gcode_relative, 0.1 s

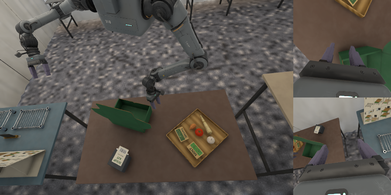R 455 -454 489, 58 40 -71, 45 -89 -13, 94. L 217 225 146, 21 29 -93, 97 -21 16, 48. Base. Camera 656 518 1107, -41 -34 -84, -44 89 -14

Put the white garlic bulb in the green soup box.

T2 G91 G1 X-6.0 Y23.7 Z5.0 A1.3 B-0.3 C-3.1 S47.6
